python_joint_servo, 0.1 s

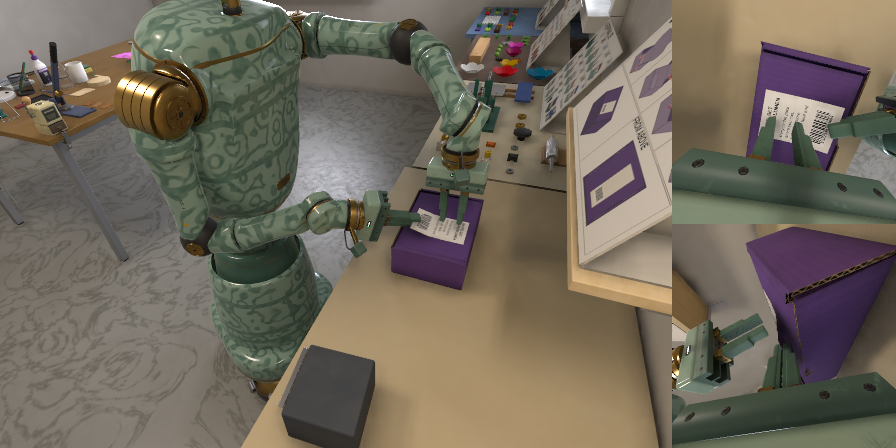R joints 3 0 -21 118 27 -40 89, 511 -29 827, 83 50 -23, -26 0 -96, 0. L joints 104 2 -108 61 126 -83 -8, 588 -19 850, 3 -9 -100, -100 0 -3, 24. Torso joints 243. Base. Camera 668 -688 1360, -37 69 -63, 90 42 -7
right.servo_j([0.054, 0.005, -0.372, 2.052, 0.464, -0.690, 1.551])
right.gripper.move(0.000)
left.servo_j([1.818, 0.026, -1.880, 1.068, 2.194, -1.455, -0.143])
left.gripper.move(0.024)
torso.move(0.243)
base.move(0.000, 0.000, 0.000)

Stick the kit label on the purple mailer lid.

right.servo_j([0.052, 0.005, -0.373, 2.054, 0.465, -0.691, 1.551])
left.servo_j([1.811, 0.026, -1.881, 1.066, 2.187, -1.449, -0.146])
